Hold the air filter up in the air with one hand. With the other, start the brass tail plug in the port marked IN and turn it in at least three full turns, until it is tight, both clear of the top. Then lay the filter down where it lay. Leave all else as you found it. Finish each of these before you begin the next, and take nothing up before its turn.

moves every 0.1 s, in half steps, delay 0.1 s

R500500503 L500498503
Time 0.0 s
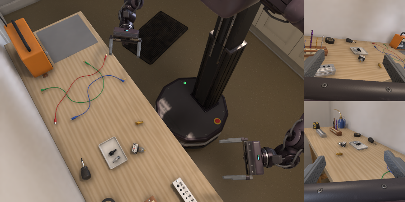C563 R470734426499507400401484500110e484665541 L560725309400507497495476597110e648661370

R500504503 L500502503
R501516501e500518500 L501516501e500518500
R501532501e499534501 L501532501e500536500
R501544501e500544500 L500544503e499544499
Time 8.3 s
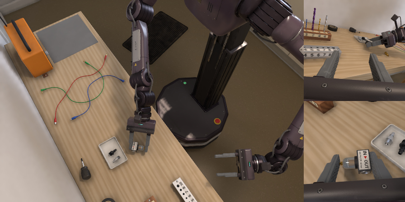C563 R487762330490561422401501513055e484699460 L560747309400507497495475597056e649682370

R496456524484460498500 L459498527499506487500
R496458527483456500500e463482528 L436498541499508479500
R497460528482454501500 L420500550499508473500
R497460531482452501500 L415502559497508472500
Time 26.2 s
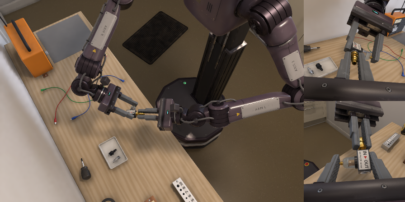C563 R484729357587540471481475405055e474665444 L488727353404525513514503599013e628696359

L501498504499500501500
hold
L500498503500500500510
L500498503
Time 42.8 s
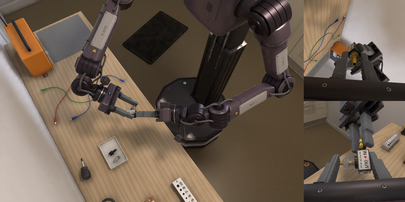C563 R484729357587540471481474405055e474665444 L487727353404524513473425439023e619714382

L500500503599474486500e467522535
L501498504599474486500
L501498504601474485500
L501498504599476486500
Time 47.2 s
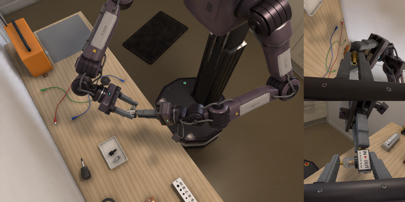C563 R484729357587540471481474405055e473665444 L487727353404525513478404518013e624709373

L500498503399524515500
L501498501399526515500e507476465
L501498501398526514500
L500498503399526515500
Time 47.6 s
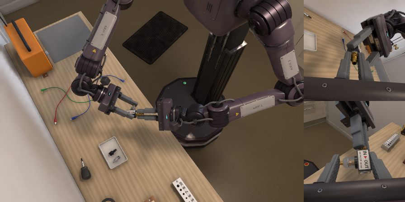C563 R484729357587540471481474405055e473665444 L487727353404525513497444583013e626703365

L500498503412522514500
L500498503429518511500
L500496503449512508500
L500496503466508505500
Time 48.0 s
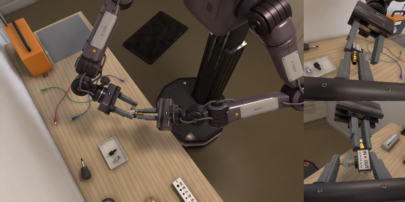C563 R484729357587540471481473406055e473665444 L487727353404524513512496599013e627698359

L501498504479506501500
R504496507506500500500
hold
hold
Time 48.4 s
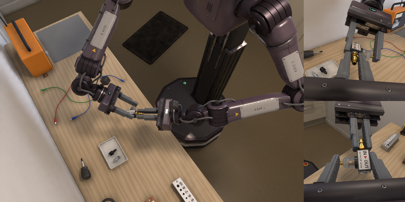C563 R484729357587540471480474405055e473665444 L487727353404525513514504599014e628697358

L501498504496500501523
hold
hold
hold
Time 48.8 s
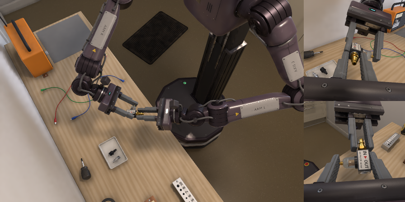C563 R485729357587540472481475405055e473665444 L487727353404525513514505599035e628697359

L501498501500500500500
R501498504497500500500 L507498501
R501496504 L513494501
L527490499501500499500
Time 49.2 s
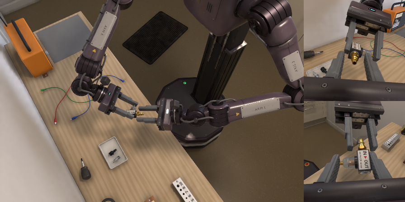C563 R485729357587540471481474405055e473665444 L488726353404525512514505599037e629696358

L545484495500500494500e533468496
L561474488497500486500e543442486
L571464483497500475500e547416473
R503502503499506499500 L574458481496500467500e541412476
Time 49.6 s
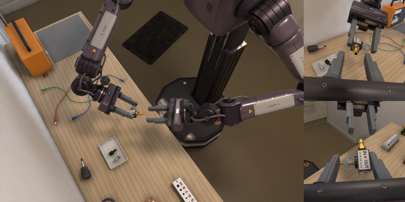C563 R485729357587540471481474405055e473665444 L501721350407535512514504599037e639682356

R503506497500514497500e486508520 L572456482495500463500e531448497
R501512487503526497500 L559462486495500469500e517480506
R500518480506536494500 L541474490496500479500
R500524475506544492500 L523486494499500487500
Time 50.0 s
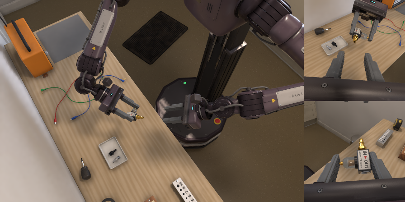C563 R485732354582538457463477410055e468667451 L514714346417555511515504599037e644675357

R502526470509548492500 L510494499
R502528470510550493500
R502528470510548493500
R502530470511548494500
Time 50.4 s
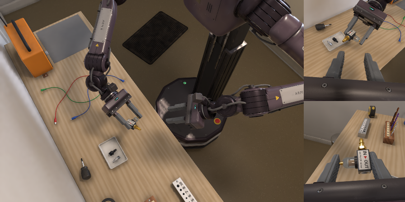C563 R485739346563538433432487428055e465676462 L515713346419557511516503599037e644675357

R502530470513548493500
R502532473513548493500
R502534473514548494500
R503534475516548496500
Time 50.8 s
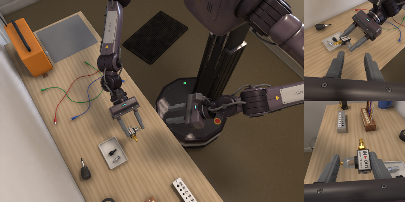C563 R485747339537544418410497457055e468685467 L515713346419557511516503599037e644675357

R506534475516546499500
R506536475516546499500
R506536475518546499500
R506536477517546500500
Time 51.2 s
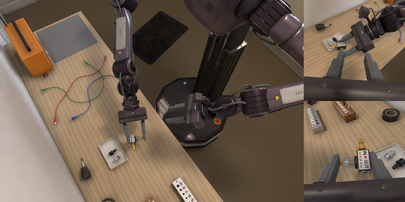C563 R486755333508555417400502491055e474692463 L515713346419557511515503599037e644675357

R509538480516542502500
R507540484513532501500
R506540492510520501500
R504536499504510501500
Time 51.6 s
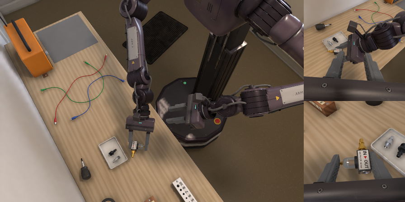C563 R487764329488563423401501516055e484695455 L515713345419557511515503599037e644675357

R501526501501504501500
R499516504
R501508504
hold
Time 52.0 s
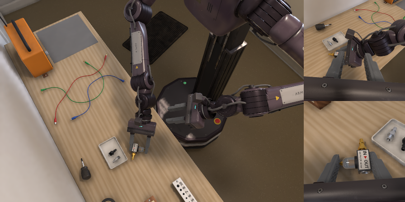C563 R487769329486564424402500518055e487697453 L515713346419557511516503599037e644675356

hold
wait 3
R500496500
hold
hold
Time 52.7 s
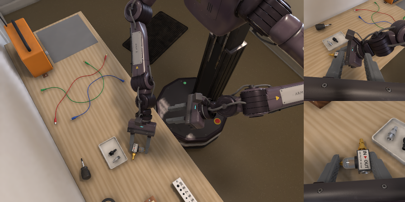C563 R487769329486564424402500518055e487696453 L515713346419557511515503599037e644675357

R500498503500500500524
hold
hold
hold
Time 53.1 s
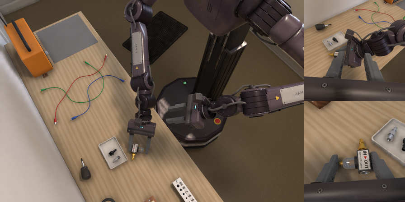C563 R487769329486564424402500518075e487696453 L515713346419557511515503599037e644675357

hold
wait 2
R501494504
R501488507
R503476511
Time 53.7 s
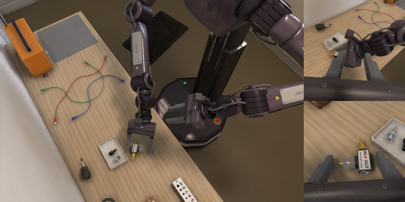C563 R487768329486564424402500518079e486696453 L515713346419557511515503599037e644675356

R503464517
R503448523e474498531
R504432530
R507424533
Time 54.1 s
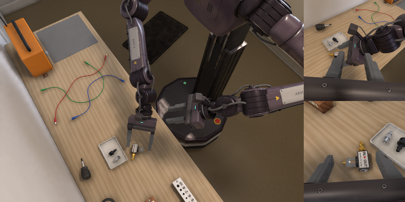C563 R487759333486564424402500518079e480696461 L515713346419557511516503599037e644675356

R505422531
R504436527
R504458518
R501478510
